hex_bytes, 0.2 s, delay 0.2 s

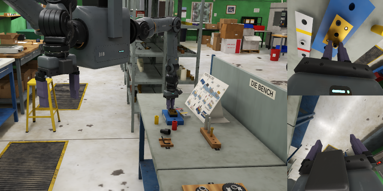R -233 250 773, 0 100 0, -61 0 -79, 94. L 202 653 1868, 0 100 0, -89 0 -45, 21. Base. Camera 730, 1 29 96, 100 -3 0

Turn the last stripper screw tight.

8008008008008008000007FE7FE8017F98002A6C7B800800800
